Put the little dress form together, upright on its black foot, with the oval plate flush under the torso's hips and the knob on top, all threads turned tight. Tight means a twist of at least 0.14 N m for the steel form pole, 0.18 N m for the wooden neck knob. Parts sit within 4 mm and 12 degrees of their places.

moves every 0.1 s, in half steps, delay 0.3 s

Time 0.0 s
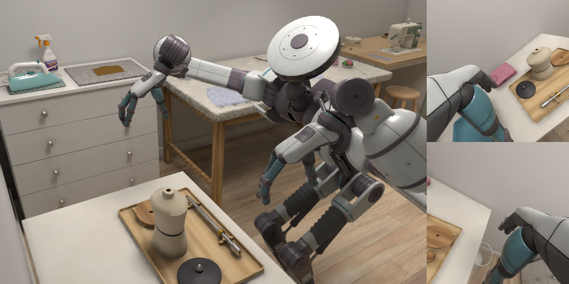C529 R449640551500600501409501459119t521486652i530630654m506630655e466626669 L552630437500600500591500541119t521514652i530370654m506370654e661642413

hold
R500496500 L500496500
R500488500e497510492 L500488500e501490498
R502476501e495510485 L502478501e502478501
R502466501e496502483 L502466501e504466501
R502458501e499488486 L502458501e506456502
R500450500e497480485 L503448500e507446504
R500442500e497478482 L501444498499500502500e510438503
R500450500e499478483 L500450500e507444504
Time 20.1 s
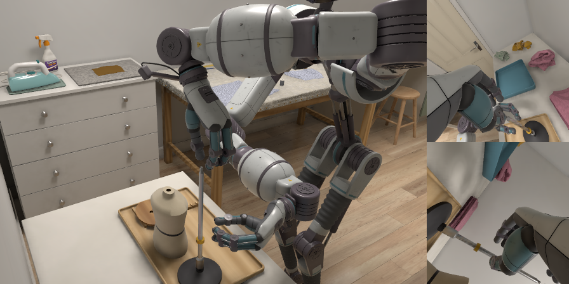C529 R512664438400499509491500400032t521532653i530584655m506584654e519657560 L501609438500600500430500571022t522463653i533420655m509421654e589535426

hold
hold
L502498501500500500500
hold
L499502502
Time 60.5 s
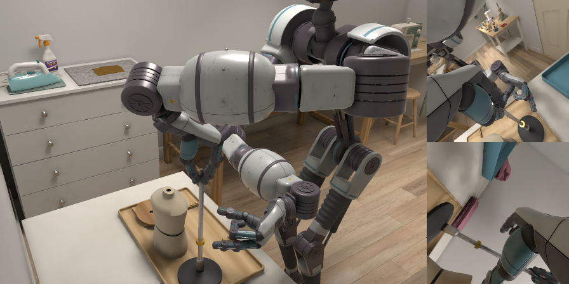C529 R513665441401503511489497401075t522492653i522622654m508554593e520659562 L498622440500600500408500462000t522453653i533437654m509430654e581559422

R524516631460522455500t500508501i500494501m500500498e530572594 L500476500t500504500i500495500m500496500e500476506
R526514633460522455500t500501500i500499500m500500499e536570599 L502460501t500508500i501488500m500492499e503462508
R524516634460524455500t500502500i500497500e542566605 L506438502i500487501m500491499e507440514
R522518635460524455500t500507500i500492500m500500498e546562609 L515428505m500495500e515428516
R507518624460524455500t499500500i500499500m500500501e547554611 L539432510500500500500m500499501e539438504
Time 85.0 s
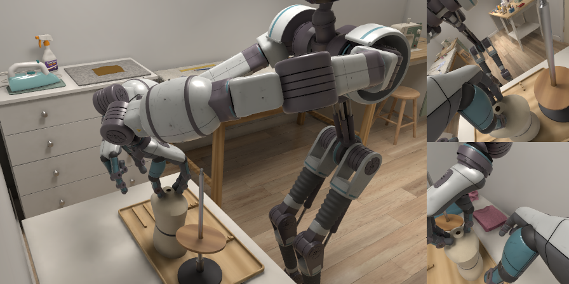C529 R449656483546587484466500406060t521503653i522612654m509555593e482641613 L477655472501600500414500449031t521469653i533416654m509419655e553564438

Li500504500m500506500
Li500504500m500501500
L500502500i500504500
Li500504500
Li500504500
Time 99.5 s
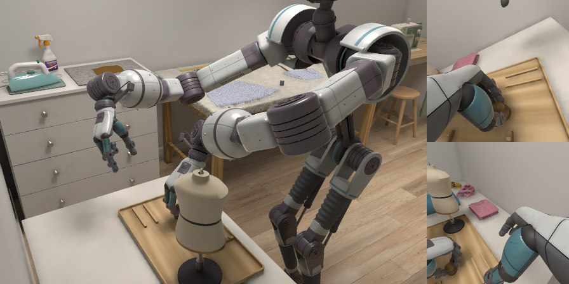C529 R437656511546587484466500406060t521503653i522612654m509555593e482642632 L481694505500600500560500580021t522464653i534424654m509422655e552588438

L501470496500496500500m499508497
L502450489500490500500t502484496e507470492
L505428478500480500500i499508498e512458489
R500500500 L510408464498468499500t502483496e519452484
L515394452498456499500t502483495e524450481
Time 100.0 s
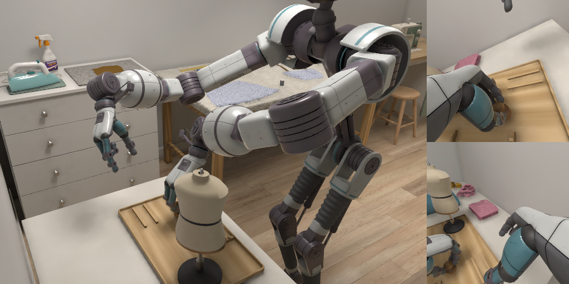C529 R436656511546587484466500406060t521503653i522612654m509555593e482642632 L481690504499600500559500581021t522464653i534424654m509423654e553586437

L518388442498450499500e526450482
Re497494503 L518384436498446499500i498509497m500509497e528448482
L518380436498444499500e530448486
L518382436498444496500e529448488
L518386436498444496500e525454490
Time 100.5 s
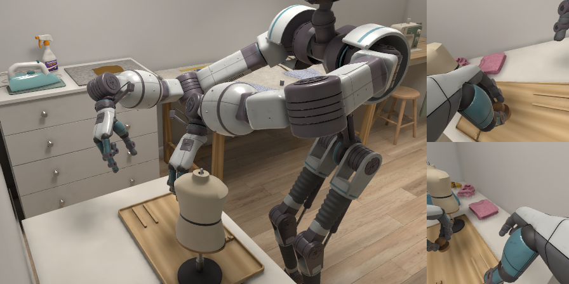C529 R437657511547587484466500406060t521503653i522612654m509555593e481642632 L484666493499600499529501596020t522464653i534423655m508422654e558575433

L517390438498446496500e523426498
L515388439498446499500e524384512
Re500498497 L515382439498446499500e526352528
L520384440498446499500e529348540
L518384439498446499500e533364541
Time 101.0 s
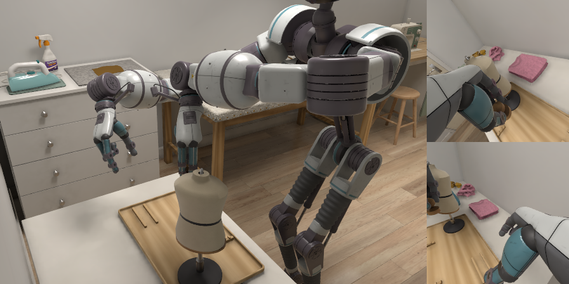C529 R437657511547587484466500406060t521503653i522612654m509555593e481641633 L489638477501600499483501598020t522464653i534424655m509423655e566562429

L518388433498446499500e533388539
L520406422498446496500e534432519
L520428415498448496500e530468502
L523460412500452497500e526496488
L524482417498460499500
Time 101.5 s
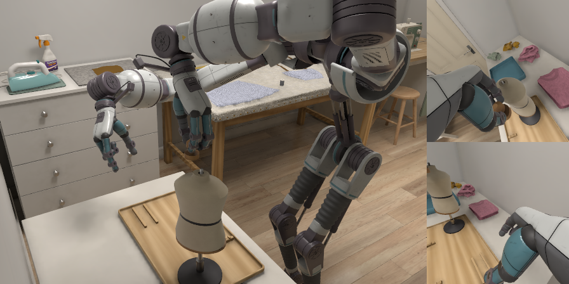C529 R437656511546587483466500406060t521503653i522612654m509555593e481641632 L493610461502600498440502580020t522464653i534424655m509423655e574528437

L519500435498470499500
L512508458498480499500
L506512481
L501508496
L499504502
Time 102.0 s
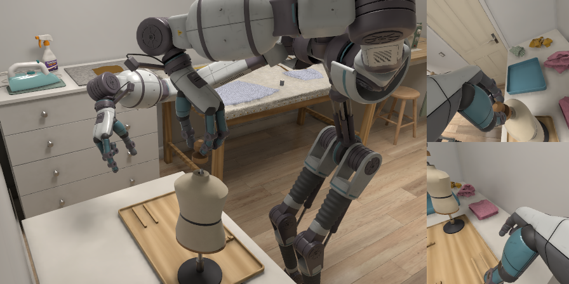C529 R437656511546587484466500406060t521503653i522612654m509555593e481641632 L498603442504600499416504555020t522464653i534424655m509423655e581526435

hold
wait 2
L501504498
L501510498500500497500
L503512500
L501512498
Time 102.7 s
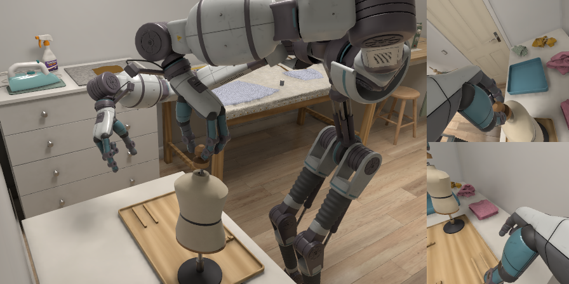C529 R437656511546587484466500406060t521503653i522612654m509555593e481641632 L499604440504600499415504553020t522464653i534424655m509423655e581527434

L501512498
L501514498
L500510500
hold
Lt500483495
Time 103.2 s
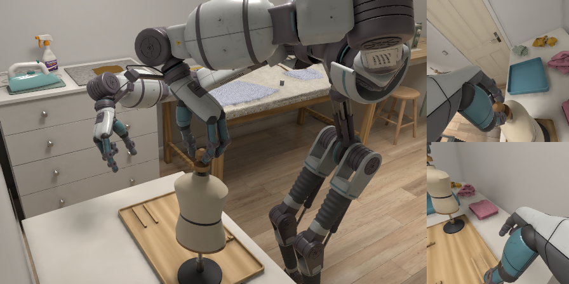C529 R436656511546587484466500406060t521503653i522612654m509555593e481641632 L499607440505600498415505553020t522464653i534424655m509423655e581529433

hold
hold
L500502500
L500498500
L500494500
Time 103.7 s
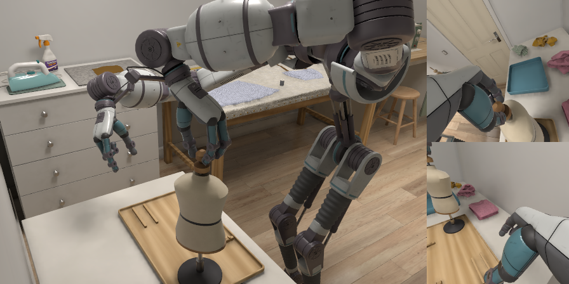C529 R437656511546587484466500406060t521503653i522612654m509555593e481641632 L499608440505600498415505553020t522464653i534424654m509423655e581529433

L500490500
hold
hold
hold
hold
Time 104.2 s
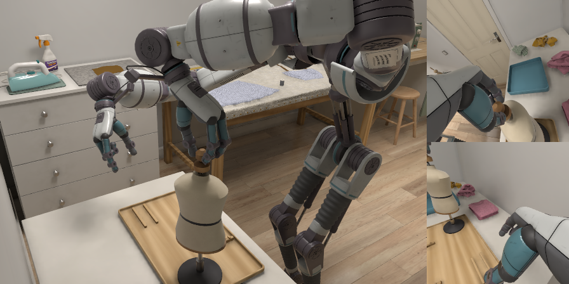C529 R436656511546587484466500406060t521503653i522612654m509555593e481641632 L499607440505600499415505553020t521464653i534424654m509423655e581529433

hold
L497502500503500500500
L497504500
hold
L500508500
L500512500e496500502
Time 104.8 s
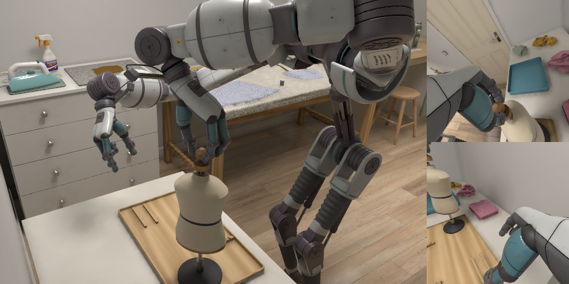C529 R436656511546587484466500406060t521503653i522612654m509555593e481641632 L499606440505600500415505553020t521464653i534424654m509423655e581529433

Le495498503
Lt502483496m500509496
hold
hold
hold
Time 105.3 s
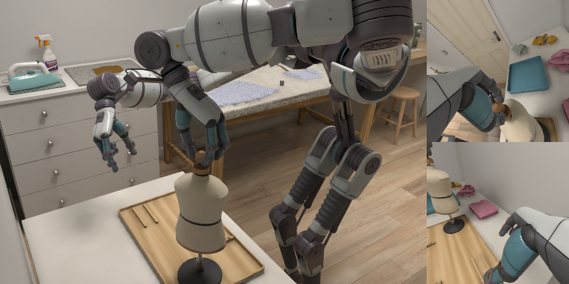C529 R436656511546587484466500406060t521503653i522612654m509555593e481641632 L499608440505600500415505553020t521464653i534424654m509423655e580529433

L502504501500548500500
L502506501499596502500e553488482
L503504503499624502500
L506504502499626502500e601498463
L504504501499626502500
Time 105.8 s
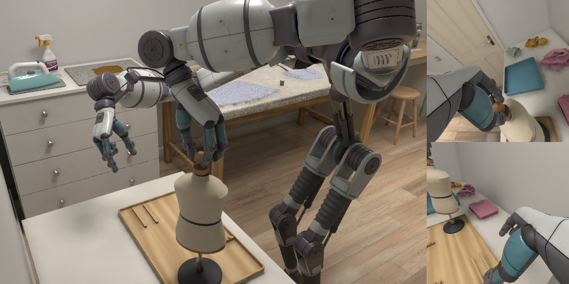C529 R436657511547587484466500406060t521503653i522612654m509555593e481641632 L499609440506600499427505569020t522464653i534424654m509423654e581529433

L503504500500626503500e634534449
L504504498500622503500
L504504498500618503500e640568451
L504504498500610506500
L504506498502600504500e611594463
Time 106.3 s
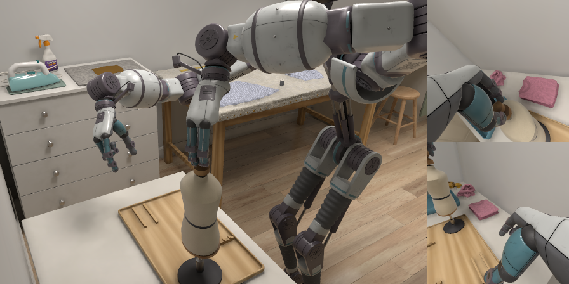C529 R436656511546587483466500406060t521503653i522612654m509555593e481641632 L499609440502600495526504596020t522464653i534424654m509423654e606530423

L504504495502594504500
L502504494502586504500e569582481
L502504494502578504500
L502504494502574504500
L501504493500570503500
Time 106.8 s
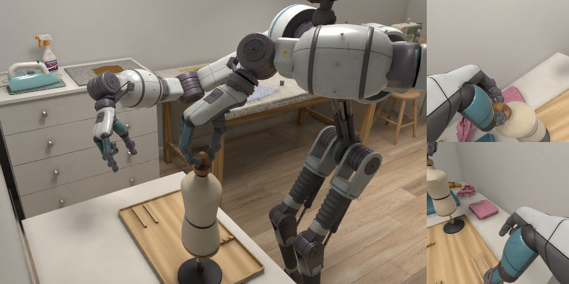C529 R436656511546587484466500406060t521503653i522612654m509555593e481641632 L499609440498600495592504540020t523464653i534423655m509423654e634549414

L501504493502566501500
L501504493502562501500
L500504494502562501500
L500504494502568501500
L500504494502574501500e456506496
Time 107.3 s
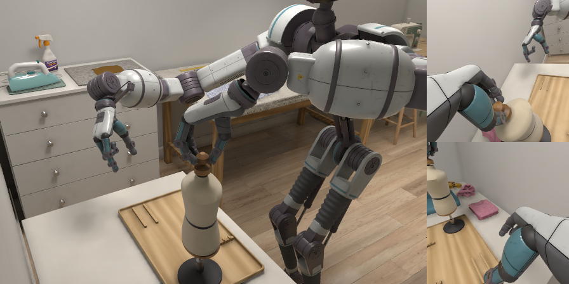C529 R437656511546587484466500406060t521503653i522612654m509555593e481641632 L500609440495600498598504480020t523464653i534423655m509423654e640559412

L498504493502578501500
L497504495500588500500e422496499
L497504497500598500500
L497504497501608498500e379494509
L496504499500618497500e362490519
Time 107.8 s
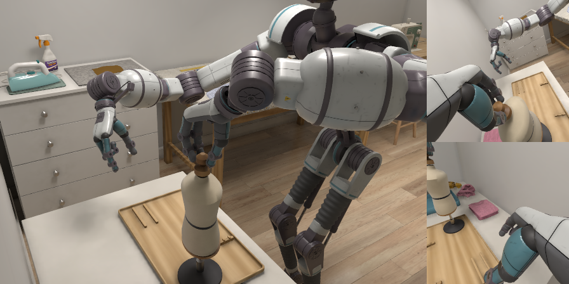C529 R437656511546587484466500406060t521503653i522612654m509555593e481641632 L500609440494600501568505427020t523464653i534423655m509423654e632561411

L496504499498624499500
L494504500498624499500e364480536
L497504500500616497500e380478539
L497502500497598497500
L497504500497582497500e429468534
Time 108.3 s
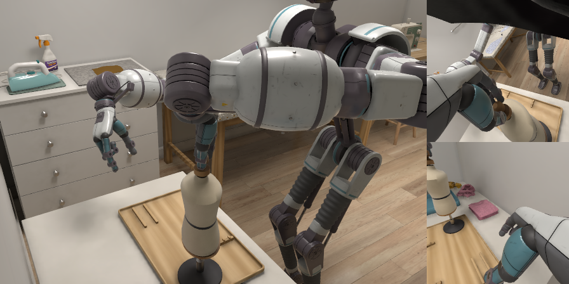C529 R436656511546587484466500406060t521503653i522612654m509555593e481641632 L499609439497600505477504403020t523464653i534423655m509422655e604560414

L497504500497574497500t500484495i498510497e442422543
Re500502500 L497502500497582500500e446384559
L499502502497594500500e451388563
L497502500496586499500t500490498i499506498m500506498e466416552
L498502499497552497500t500498500i500501500m500501500
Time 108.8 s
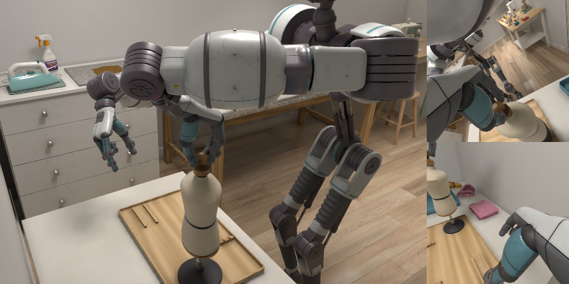C529 R437656511546587484466500406060t521503653i522612654m509555593e481641632 L499609440502600505415505448020t522464653i534423655m509422655e583551423

Lt501500500i500499500m500499500
Lt500501500i500499500
Li500499500m500499500
L497500500i500499500m500499500
Lt500503500i500496500m500496500
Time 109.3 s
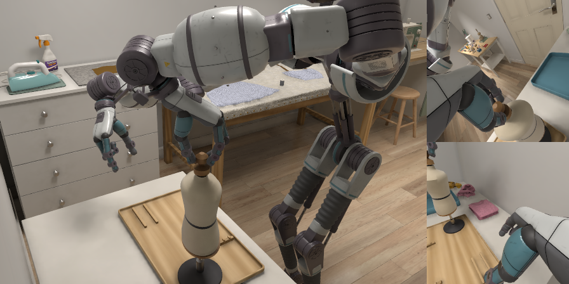C529 R437656511546587484466500406060t521503653i522612654m509555593e481641632 L499609440505600503400505493023t522465653i534422655m509421655e577535432

Lt500505500i500493500m500494499
Lt500504500m500494499
Lt500501500m500497500
Lm500500501
Lm500501500
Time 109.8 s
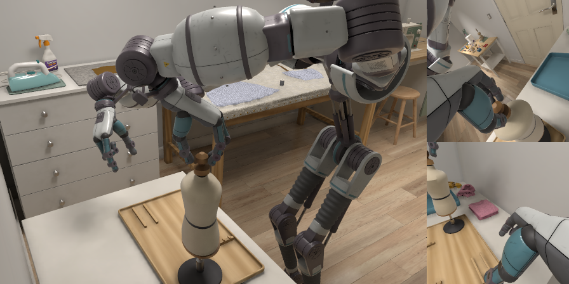C529 R436656511546587484466500406060t521503653i522612654m509555593e481641632 L499609440505600503400505493032t522469653i534417655m509416654e576535433

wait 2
L501500498500482500500
L501500498500438500500e515504492
L503502497502398501500e531510479
L502500494502378501500e553510469
L502500494502376501500
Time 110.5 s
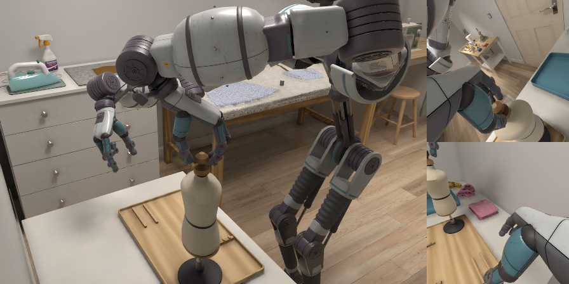C529 R436656511546587484466500406060t521503653i522612654m509555593e481641632 L499609440505600503401505489034t522469653i534415655m509414654e577535432

L504500495503378500500e601546441
L506500500503382500500e620566434
L504500498503384500500
L503498500502386501500
L503496503503388503500
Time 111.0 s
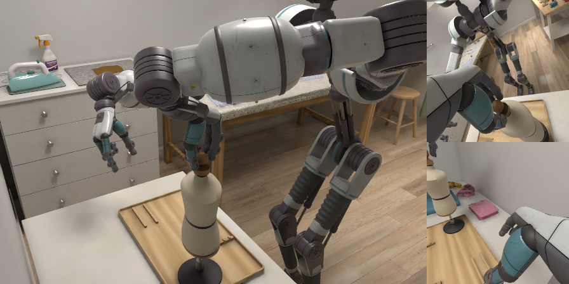C529 R436656511546587484466500406060t521503653i522612654m509555593e481641632 L499610439501600503453503412034t522469653i534415655m509414654e591539424

L503496503503390503500e626504485
L502498504503398503500
L499498504502408501500e590482503
L499500504502416501500
L499498504500424503500
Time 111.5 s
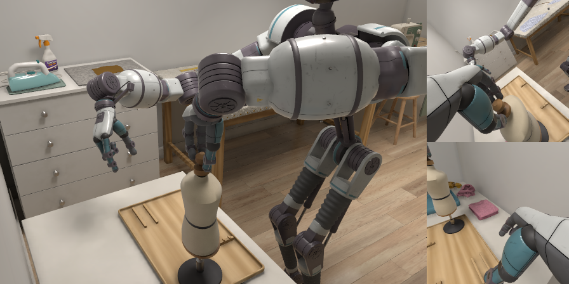C529 R437656511546587484466500406060t521503653i522612654m509555593e481641632 L500610439499600501547502412034t522469653i534414655m509414654e621546415

L502500504500430503500e546494505
L502500504500436500500e534514497
L500500503500438500500e522526493
L499500502500436500500e512526492
L499500502500434500500e499528492
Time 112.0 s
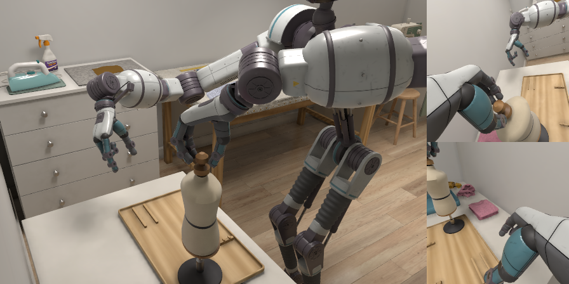C529 R436656511547587484466500406060t521503653i522612654m509555593e481641632 L500610440498600500594502465034t522469653i534414655m509414654e637542417

L500502503498432499500e488530490
L500502503498430499500e474526491
L499500502500420497500e454528489
L500502500500408497500e430520493
L499502502500400497500
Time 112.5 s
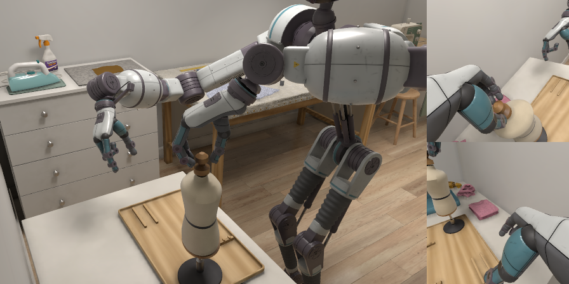C529 R437656511546587484466500406060t521503653i522612654m509555593e481641632 L500610440499600499598502521034t522469653i534414655m509414654e638548414

L497500503498394496500
L496498505498386496500e374446527
L496500505500380494500e367438538
L496500502500376494500e367440547
L497500500500376494500e375458548
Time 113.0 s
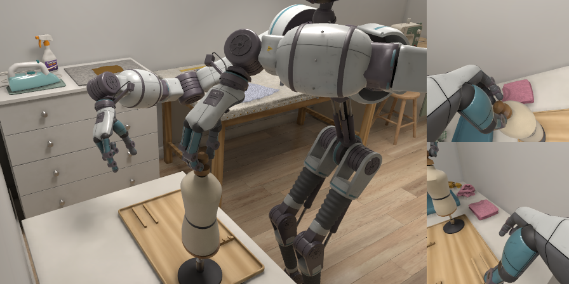C529 R437656510546587484466500406060t521503653i522612654m509555593e481641632 L500610440499600500554500584034t522469653i534414655m509414654e622549414

L497498500500374494500t500498500i500503500m500502500e389454552
L500500500501374496500t500495500i500506500m500505500e404442560
L499494502500388497500e424454551
L500498503498432496500t499496500i500506500m500505500
Lt500501500i500506500m500505500
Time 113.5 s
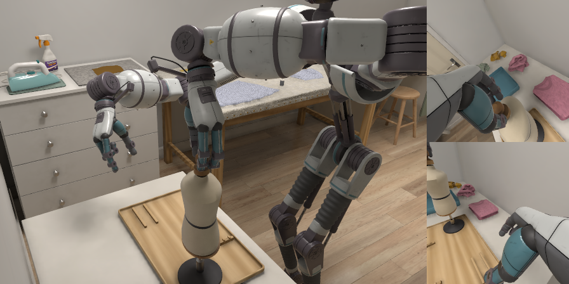C529 R436657511547587484466500406060t521503653i522612654m509555593e481642632 L499610440499600501452499588034t522469653i534415655m509415654e593538424

Li500506500m499500500
Lt500495499i499502499m500502499
Lt501487497i499503498m500504498
L499500502500534500500t501485497i499503498m500505498
L497500500500582500500t501488497e544492485
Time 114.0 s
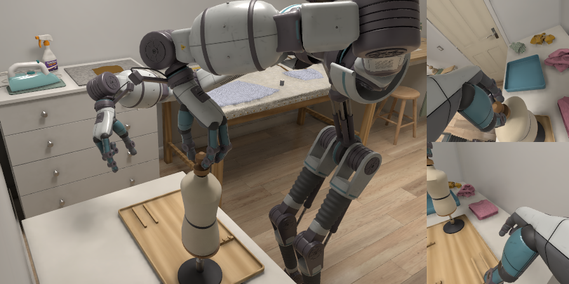C529 R436656511546587484466500406060t521503653i522612654m509555593e481641632 L499609440500600499415500553024t521467653i534423655m509420655e583532430

L500500500502616501500t501488497i499506498m500505498
L503500500500624503500t501487496i499507498m500507497e592502466
L502500501500624503500t501486496m500508497
L500502500500626503500t501484495i499508498e619528457
L500502500500622503500
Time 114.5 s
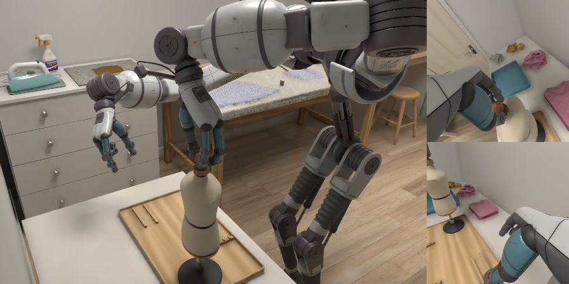C529 R436657511547587484466500406060t521503653i522612654m509555593e481642632 L498610440501600500448500585021t522463653i534423654m509420654e590531428

L502500501500618506500e627558459
L502502501502610504500
L501500498502602504500e602564474
L500500497502596504500
L498500499503588505500e562570483
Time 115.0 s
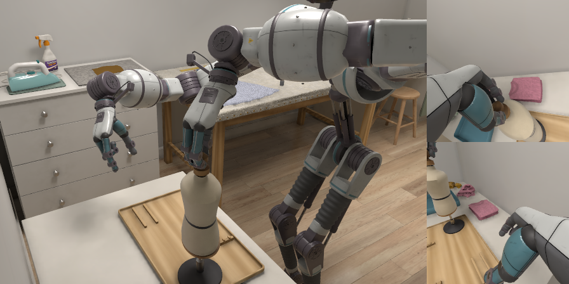C529 R437656511546587484466500406060t521503653i522612654m509555593e481641632 L499610441502600499549500587020t522463653i534424654m509421654e618539418

L500500497505582504500
L500500497503578503500
L500500497503576503500
L498500499503576503500
L497500497503576500500
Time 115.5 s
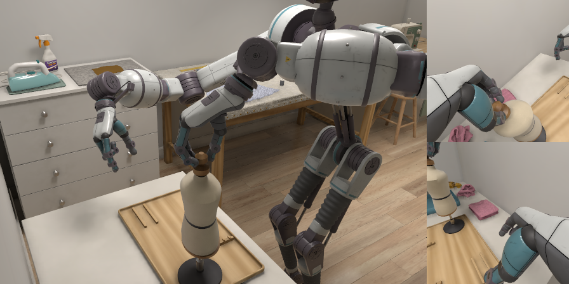C529 R437656511546587484466500406060t521503653i522612654m509555593e481641632 L499610441501600499597500524020t522463653i534424654m509421654e636554413

L497500497503576500500e469508497
L498500499503578500500t499485496i498507498
L498500499503580500500
L498500499503586500500e431502501
L498500499501596498500
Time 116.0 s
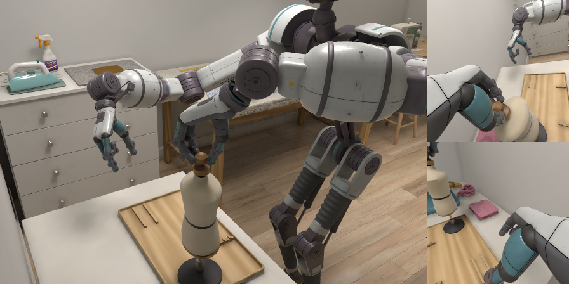C529 R437656511546587484466500406060t521503653i522612654m509555593e481641632 L499610441500600499591499458020t523463653i534424654m509421654e635560412

L498500499501606498500e394494509
L498500499500614497500
L497500500500620497500e371492524
L499500502500622497500e375480532
L499500502500620497500e387472537
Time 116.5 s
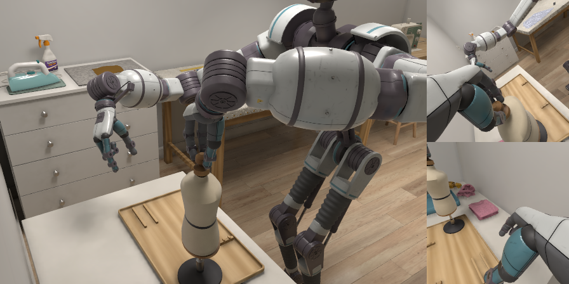C529 R437656511546587484466500406060t521503653i522612654m509555593e481641632 L500610440499600499534500406020t522463653i534423655m509421654e617561412

L499500502497610497500
L499500502497598497500e426478531
L499498502497594497500e441436539
Re500498500 L499498502497598497500e450396552
L499498502496602499500t500487496i499506498m500507497e462394554
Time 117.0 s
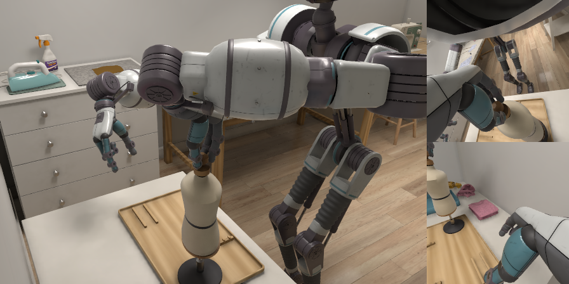C529 R436657511547587484466500406060t521503653i522612654m509555593e481641632 L499610440498600501438500422020t522463653i534424654m509421654e590557419

L500498503496574499500t500494499i500502499m500503499e480432536
L502498501498534499500t500501500i500499500m500499500
hold
Lm500499500
Lt499500500i500499500m500499500
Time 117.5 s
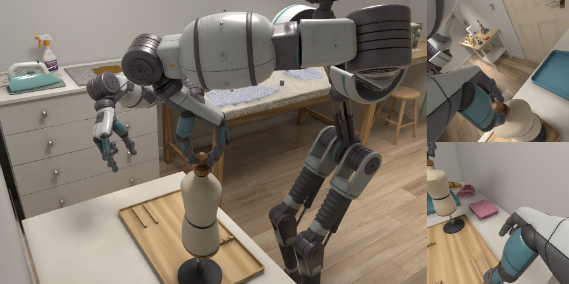C529 R436656511547587484466500406060t521503653i522612654m509555593e481641632 L499610440500600500401500490021t522463653i534423654m509421654e580539429

Lt500501500i500497500m500497500
Lt500504500i500495500m500495500
Lt500504499i500496500m500497500
Li500498500m500499500
Lt500501500i500497500
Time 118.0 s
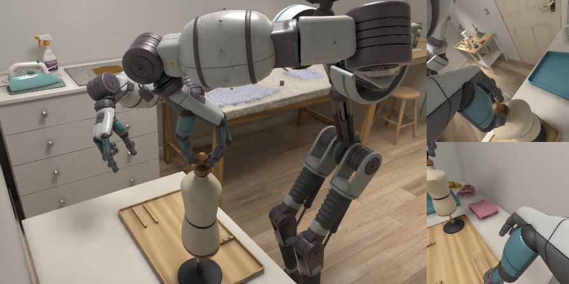C529 R436656511546587484466500406060t521503653i522612654m509555593e481641632 L499610440500600500400500493026t522466653i534421654m509419654e580538429

hold
L499500502500498500500m500499500
L499500502500462500500i500499500e503504497
L497500500500414500500e513508490
L498500496501382498500e533512481
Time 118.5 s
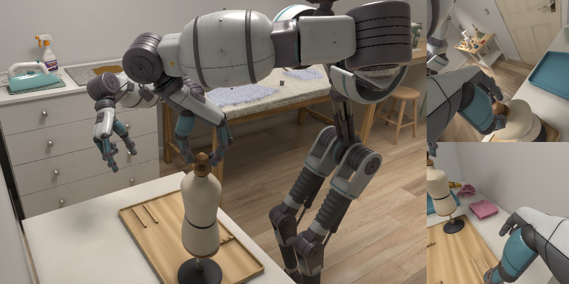C529 R437656511546587484466500406060t521503653i522612654m509555593e481641632 L499610440500600500400500493033t522470653i534416654m509416654e580538429

L500502494503374500500e554514470
L501498496503378500500e574510466
L504498498504382501500
L503498500504382501500
L503498497503378503500
